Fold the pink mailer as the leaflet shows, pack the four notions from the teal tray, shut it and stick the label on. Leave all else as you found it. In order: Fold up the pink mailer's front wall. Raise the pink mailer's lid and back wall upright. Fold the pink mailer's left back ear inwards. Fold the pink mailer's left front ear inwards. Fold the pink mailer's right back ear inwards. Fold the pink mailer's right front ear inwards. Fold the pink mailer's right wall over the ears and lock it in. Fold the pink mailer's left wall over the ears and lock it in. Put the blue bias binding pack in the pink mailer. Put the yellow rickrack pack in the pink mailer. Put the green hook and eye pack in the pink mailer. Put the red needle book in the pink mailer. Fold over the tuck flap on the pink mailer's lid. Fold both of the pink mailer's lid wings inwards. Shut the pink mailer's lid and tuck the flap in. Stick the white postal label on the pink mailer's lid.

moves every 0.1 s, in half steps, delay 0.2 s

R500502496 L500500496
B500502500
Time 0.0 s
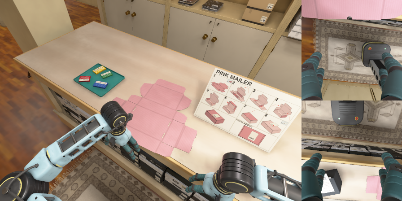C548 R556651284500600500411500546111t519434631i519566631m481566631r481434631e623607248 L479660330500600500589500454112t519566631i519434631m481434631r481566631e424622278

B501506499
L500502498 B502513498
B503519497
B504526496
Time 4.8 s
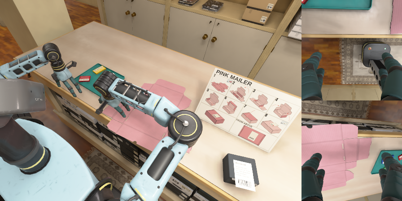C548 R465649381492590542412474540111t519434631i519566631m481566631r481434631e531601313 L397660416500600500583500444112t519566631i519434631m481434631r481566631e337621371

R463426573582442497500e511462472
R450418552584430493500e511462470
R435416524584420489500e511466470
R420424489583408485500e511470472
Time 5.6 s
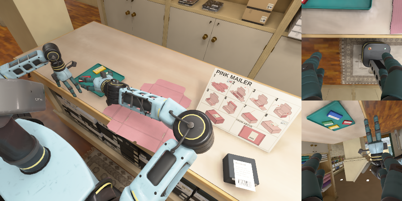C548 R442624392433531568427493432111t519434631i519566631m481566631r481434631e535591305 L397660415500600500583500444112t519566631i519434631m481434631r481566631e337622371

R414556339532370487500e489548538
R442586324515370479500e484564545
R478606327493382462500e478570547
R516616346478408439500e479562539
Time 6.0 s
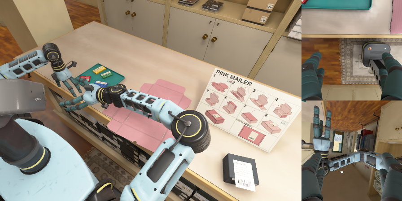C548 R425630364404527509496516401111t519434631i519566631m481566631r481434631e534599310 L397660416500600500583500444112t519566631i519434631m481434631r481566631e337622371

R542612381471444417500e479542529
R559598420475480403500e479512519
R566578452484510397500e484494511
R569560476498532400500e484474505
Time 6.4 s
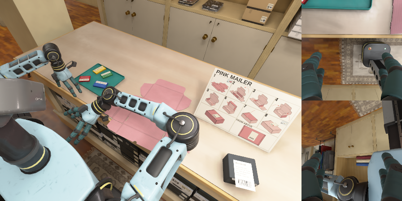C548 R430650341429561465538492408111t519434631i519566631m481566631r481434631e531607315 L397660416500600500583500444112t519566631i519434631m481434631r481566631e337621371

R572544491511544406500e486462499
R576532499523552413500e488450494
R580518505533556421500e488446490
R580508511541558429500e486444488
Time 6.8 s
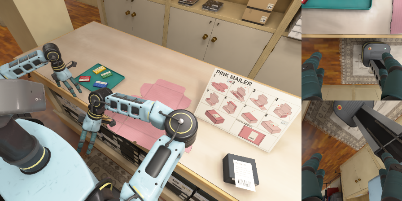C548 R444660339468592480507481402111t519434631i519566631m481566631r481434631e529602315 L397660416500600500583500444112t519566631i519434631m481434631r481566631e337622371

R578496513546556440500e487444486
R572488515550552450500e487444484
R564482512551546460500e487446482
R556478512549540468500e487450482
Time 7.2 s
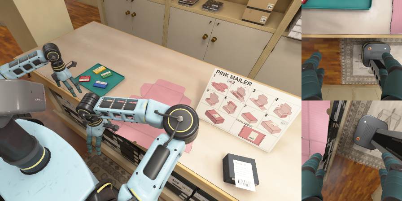C548 R458660342504599510471511405111t519434631i519566631m481566631r481434631e528593312 L397660416500600500583500444112t519566631i519434631m481434631r481566631e337621371

R548476510547534476500e487456482
R538476507541526483500
R530480505534520489500
R522484503524514493500
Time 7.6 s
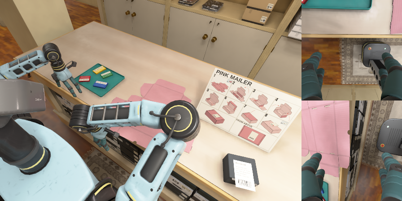C548 R468656345524591535455542421111t519434631i519566631m481566631r481434631e526585309 L397660416500600500583500444112t519566631i519434631m481434631r481566631e337621371

R514490501516510495500
hold
hold
hold
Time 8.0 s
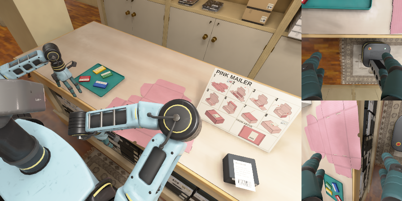C548 R471653346530585543452553430111t519434631i519566631m481566631r481434631e525582307 L397660416500600500583500443112t519566631i519434631m481434631r481566631e337621371

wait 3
R500502494
hold
hold
R502502496
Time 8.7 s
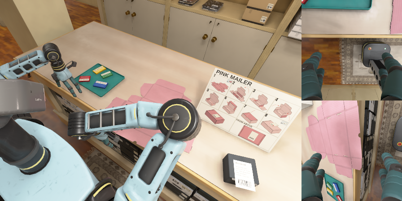C548 R471653345530585543452553430111t519434631i519566631m481566631r481434631e525582307 L397660416500600500583500443112t519566631i519434631m481434631r481566631e337621371

hold
hold
hold
L500502496498496498500
L498506496496490496500
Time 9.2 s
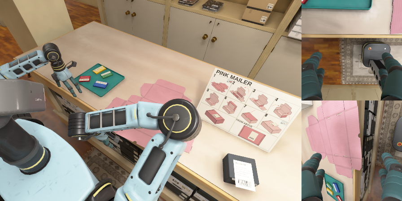C548 R471653345530585543452553430111t519434631i519566631m481566631r481434631e525582307 L397660416500600500583500444112t519566631i519434631m481434631r481566631e337621371

L498510494492480492500
L498516492488470488500
L500522490483462483500e496530490
L506528488479454481500e496538490
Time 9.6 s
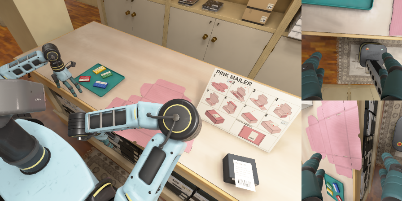C548 R471653345530585543452553430111t519434631i519566631m481566631r481434631e525582307 L397662415505600496588493453112t519566631i519434631m481434631r481566631e336623370

R500502498 L517532485471448477500e502550492
L531534483465442475500e506554494
L549536480457440472500e516566499
L567534476449438472500e526570505
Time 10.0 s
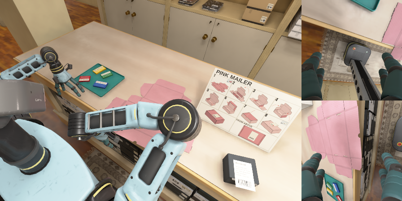C548 R471653345530585543452553430111t519434631i519566631m481566631r481434631e525582307 L400667413522596483596476484112t519566631i519434631m481434631r481566631e336631368

L589530471441442472500e538572513
L611522466433448476500e551574522
L633510461429454479500e569572532
L652494453424464487500e585564543
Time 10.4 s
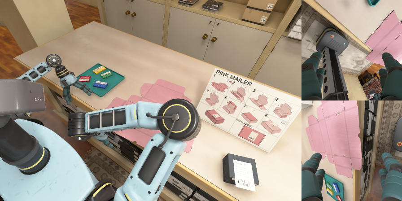C548 R471653345530585543452553430111t519434631i519566631m481566631r481434631e525582307 L415672408546581464588463530112t519566631i519434631m481434631r481566631e342644370

L666478446422474495500e600550552
L672466438426486505500e614534560
L672462434437496518500e626514565
L667468432453502528500e632492565
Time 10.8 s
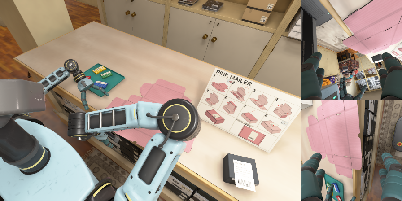C548 R471653345530585543452553430111t519434631i519566631m481566631r481434631e525582307 L443669399557556440579482559112t519566631i519434631m481434631r481566631e359654378

L656476436473506537500e634466563
L642488443492508544500e632444557
L624500454512506550500e628424549
L607506470526502553500e621412536
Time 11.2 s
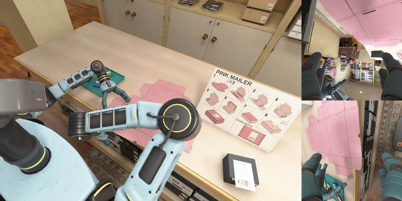C548 R471653345530585543452553430111t519434631i519566631m481566631r481434631e524582307 L472664388543552426581512557112t519566631i519434631m481434631r481566631e383650390

L589508487538496551500e611400526
L572506505546490550500e602388516
L555500524554484546500e588382505
Re506500496 L538492543557480540500e574386495
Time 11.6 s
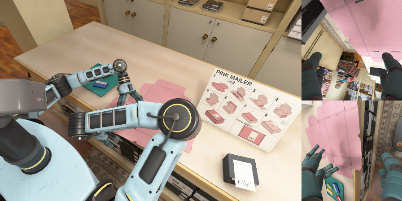C548 R471653345530585543452553430111t519434631i519566631m481566631r481434631e524582307 L488666385522576438575527561112t519566631i519434631m481434631r481566631e404634395

L528482557557478534500e565396486
Re504502498 L518472567555476528500e551402480
L510464568553476522500e541410477
L504462564547478518500e533424475
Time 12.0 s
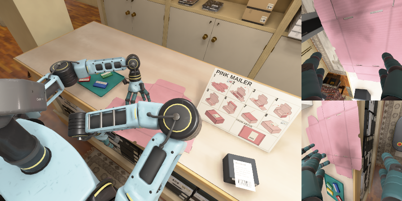C548 R471653345530585543452553430111t519434631i519566631m481566631r481434631e524581308 L494663395508595469560520577112t519566631i519434631m481434631r481566631e415615393

L502460556540482513500e527438475
L500466542532486509500e521456481
L499476528522490505500e512470486
L498488514512494502500
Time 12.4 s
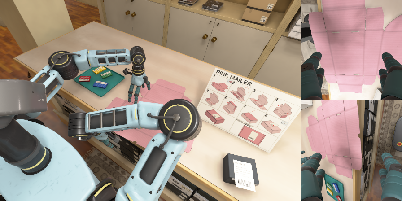C548 R471653345530585543452553430111t519434631i519566631m481566631r481434631e524582307 L495657406501600494549504587112t519566631i519434631m481434631r481566631e420603390

L498496506
hold
hold
hold
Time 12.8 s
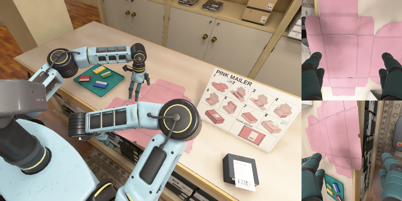C548 R471653345530585543452553430111t519434631i519566631m481566631r481434631e524582307 L495655408500600500546500589112t519566631i519434631m481434631r481566631e420601389

hold
hold
L498502496
L498502494
hold
L498502496
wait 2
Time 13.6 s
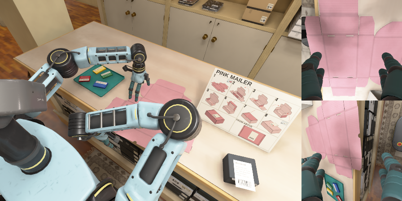C548 R471653345530585543452553430111t519434631i519566631m481566631r481434631e524582307 L494655408500600500546500589112t519566631i519434631m481434631r481566631e420601389

R498506498 L498504498
R498516498e502514498 L498514498e502512498
R500530498e502530498 L498530498e502528498
R500548498e504544498 L498548498e504544498
R500560498e502552500 L500560498e502552500
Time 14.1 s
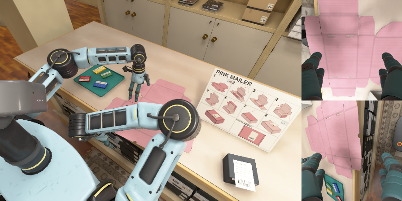C548 R471656345530585543452553430111t519434631i519566631m481566631r481434631e524584308 L494658408500600500546500589112t519566631i519434631m481434631r481566631e420603389

R500562498e500554502 L500562496e502554500
R498556498e502550500 L498556496e502552500
R498552496e502548498 L498550496e502548498
R498550496e502548496 L498548498e502548498
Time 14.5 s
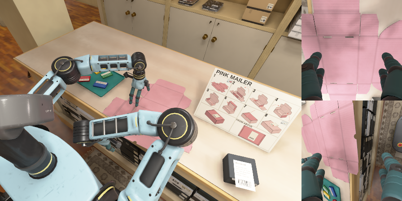C548 R471666345530585543452553430111t519434631i519566631m481566631r481434631e524593308 L495668408500600500546500589112t519566631i519434631m481434631r481566631e420613389

R500550496e504550496 L498550498e504548498
R500550498e504550496 L500550498e504550498
R500552498e502550498 L500550498e504550498
R498550498e502548496 L500548498e504548498
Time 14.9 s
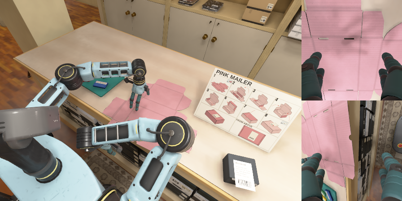C548 R471675345530585543452553430111t519434631i519566631m481566631r481434631e524602308 L494677408500600500546500589112t519566631i519434631m481434631r481566631e420622389

R498544498e504546494 L498542498e502546498
R498532498e504538492 L498530498e502538496
L498516498
R500506498
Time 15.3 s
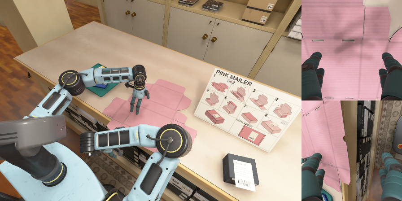C548 R471682345530585543452553430111t519434631i519566631m481566631r481434631e524611308 L494684408500600500546500589112t519566631i519434631m481434631r481566631e420630389

hold
hold
hold
R498516498t500508500i500492500m500492500r500508500 L498530496
R498528498t500512500i500488500m500488500r500512500 L498556494502500500500
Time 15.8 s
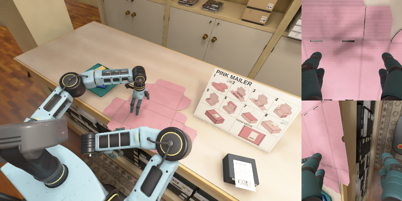C548 R471683345530585543452553430111t519434631i519566631m481566631r481434631e524611307 L494685408500600500546500589112t519566631i519434631m481434631r481566631e420631389

R498536498t500511500i500489500m500489500r500511500 L498564494
R498538498t500511500i500489500m500489500r500511500 L498554496
R498538498t500511500i500489500m500489500r500511500 L498538496
R496538496t500511500i500489500m500489500r500511500 L494524492
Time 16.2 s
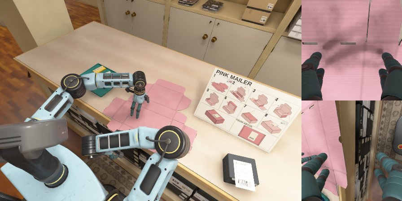C548 R471688345530585543452553430090t519447631i519554631m481554631r481446631e523613310 L494694408500600500546500589112t519566631i519434631m481434631r481566631e420635390

R496538496t500511500i500489500m500489500r500511500 L475516473500508500500
R496538498t500509500i500489500m500489500r500511500 L452512448500514500500
R498538498t500504500i500496500m500496500r500504500 L434512430500520500500
R496536498t500503500i500496500m500496500r500504500 L431512427500520500500r500498501
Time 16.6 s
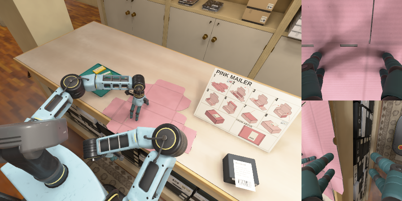C548 R470695345530585543452553430064t519461631i519541632m481541632r481459632e522616313 L491696404500600500549500587112t519567631i519434631m481435631r481568630e416634392

R498526498t500504499i500495499m500495499r500505499 L450512448500516500500t500498501
Rt500513498i500481497m500481497r500519497 L473512471m500499500r500497501
Rt500505499i500493499m500493499r500507499
Rt500497500i500503500m500503500r500497500
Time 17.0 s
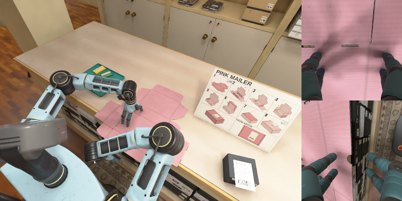C548 R470699345530585543452553430050t519467631i519533631m481533631r481467631e520618315 L482696394501600500557500582112t519567631i519434631m481434631r481568631e406633394

Rt500493501 Lr500496502
Lt500497501
hold
R498500500
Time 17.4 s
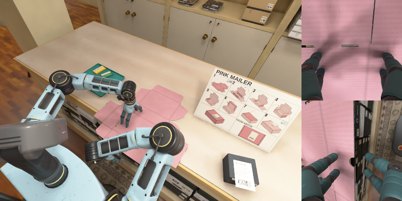C548 R470699345530585543452553430054t519465631i519535631m481535631r481465631e520618315 L482696394500600500557500582112t519567631i519434631m481435631r481568631e406633394

Lm500498499r500495501
Lt500497501
hold
Lr500495502
hold
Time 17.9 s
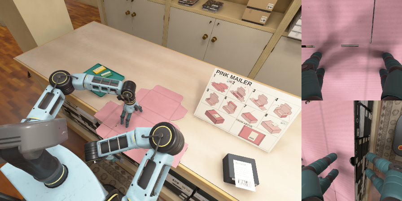C548 R470699345530585543452553430055t519464631i519536631m481536631r481464631e520618315 L482696394500600500557500582112t519567631i519434631m481434631r481567631e406633394

Lt500496501
R508502508 L498512496502500500500
R521502525 L498514496504500498500r500495502
R529502535 L498514496506500498500
R527502531500498500500
R517490519 Lr500496502
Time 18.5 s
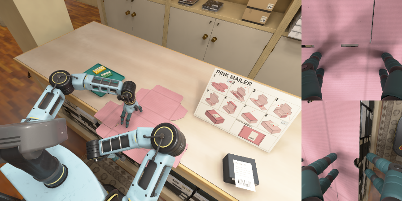C548 R473699349530585543452553430055t519464631i519536631m481536631r481464631e523618314 L482696394501600501557499582112t519565631i519433631m481433631r481566631e406632394

R508468508 Lt500499501
R502450504 Li500501501
R504442506i500499500m500499500e511470470 Lt499500501
R509442514
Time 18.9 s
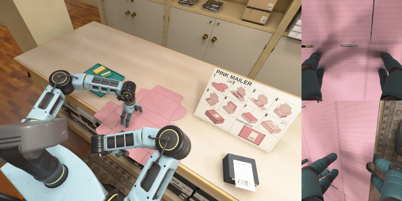C548 R475694351530585544453553430057t519464631i519538631m481538631r481464631e526617311 L482696394501600501557499582112t519565631i519433631m481433631r481565632e406632394

R515444523i500497500m500497500 Lr500497501
R521450529m500496500 Li500502501m500500501
R525458537i500496500 Lt500501500
R529466541m500495500
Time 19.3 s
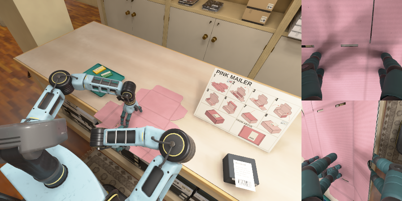C548 R477685355530585544453553430058t519464631i519539631m481539631r481464631e528613306 L482696394501600501557498582112t518565632i519433631m481433631r481565632e406632394

R532476547i500494500m500494500
R534486549m500493500 Lt500500499r500498500
R536498551i500493500m500492500
R534510551i500492499
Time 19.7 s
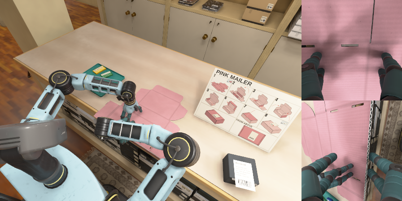C548 R482680363530585543452552429059t519464631i519539631m481540631r481464631e531614304 L482696394501600501557499582112t518566632i519434631m481434632r481565632e406632394

R534522549m500491499 Lm500500499
R527524539i500492499m500491499 Lt501501500r500499501
R517518523 L498516498i500502500
Ri500495500m500492499
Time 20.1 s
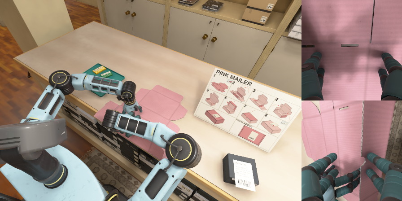C548 R488682371529585543452552429055t519464631i519535631m481537631r481464631e532617305 L482696394500600501557499582112t518566631i519434631m481434631r481565631e406633394

Rm500493500 Lm500499500
Ri500497500 Li500501500
hold
R498488498i500498500m500495500
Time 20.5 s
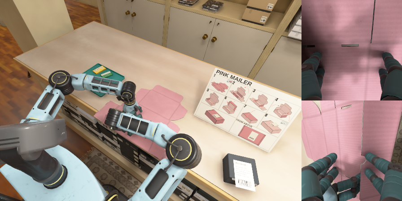C548 R489682372529585543452552429053t519464631i519534631m481535631r481464631e533617305 L482696394501600501557499582112t519567631i519434631m481434631r481566631e406633394

R492454490i500499501e495472484
R495430484504494498500t500512500i500489500m500487500r500512500 Lt499500500i500501501
R505428480510486498500i500495500m500489500 Lr500499500
R543440474518474499500t500511500i500495500m500495500r500511500 L498506498t500495500i500507501m500505500r500495500
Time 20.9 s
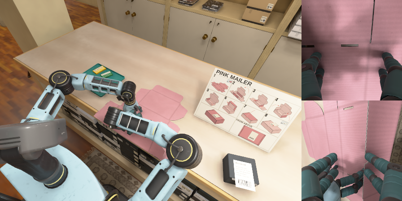C548 R488675371529585544453553429049t519466631i519531631m481531631r481466631e532614302 L482696394501600501557499582112t519566631i519434630m481434631r481566632e406633394

R597450461526462499500i500496500m500497500r500505500 L498492498i500506501
R644462449530452499500t500503499i500494499m500494499r500504499 L498482492t500495500m500506500
R668472444534448499500t500509497i500484496m500484496r500514496e598604265 L501482484t500493502i500512504m500512504r500489503
R664486456534448499500t500499500i500499500m500499500r500501500 L499488464500500500500t500479503i500533503m500533504r500468503
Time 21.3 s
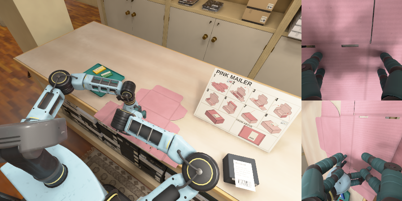C548 R502665366518578560468563429031t519477631i519524631m481523631r481476631e548618280 L482695394501600502557498582107t519561631i519438631m481438631r481561632e406632394

R645500477534448499500t500498501i500502501m500504501 L496496438498498500500t500468502i500549498m500548499r500452498
R630520503534446497500 L494502432498496502500t500500499i500501500m500502500r500499500
R625538526536446497500 L494510444t500517497i500476496m500476496r500524496
R626556547538448497500t500499500 L495514466500498500500m500468497
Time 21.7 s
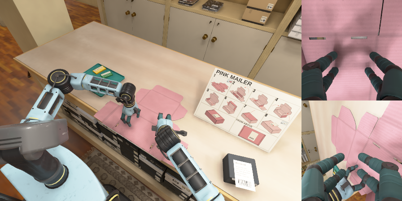C548 R528664361494564577491576436027t519478631i519522631m481521631r481478631e555638247 L482693385501600502556498583049t519538634i519472634m481472634r481528634e406630394

R630574565536450497500 L497518484504500496500
R623584578536452497500 L496516494512500490500e492488498
R609590588534454497500 L494510496518500487500
R591590589532458499500 L492506494525500483500
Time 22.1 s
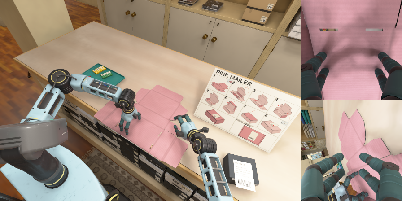C548 R550675371468547582510588453029t519477631i519523631m481523631r481477631e556646250 L482695381503600505556495583102t519559631i519441631m481441632r481559631e406629393

R558568568524470499500 L492506494520500487500i500499500m500499500
R523538539514486501500 L494510496
R501512514506496500500 Lm500498500
R494502504
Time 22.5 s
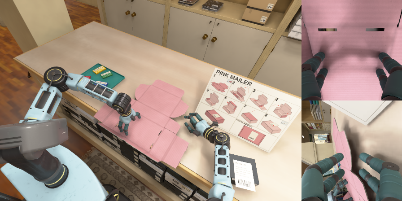C548 R563687383452535580518594470029t519477631i519523631m481523631r481477631e556658270 L482694380510598514555482582103t519560631i519440631m481441631r481560631e403626393

Li500498500
Lm500497500
R485506517
R475512539 Lm500496499
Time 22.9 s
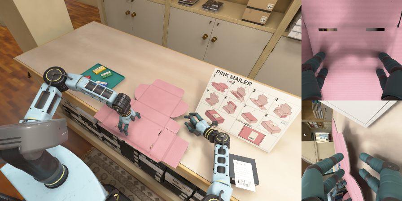C548 R563688384452534581518594471029t519477631i519523631m481523631r481477631e556658271 L481694380510598514555482582103t519560631i519441631m481441631r481560631e404626393

R464514557 Li500497499
R458510565
R456504564 Lm500496499
R456500560502500500500t500503500i500496500m500496500r500503500 Lm500496499
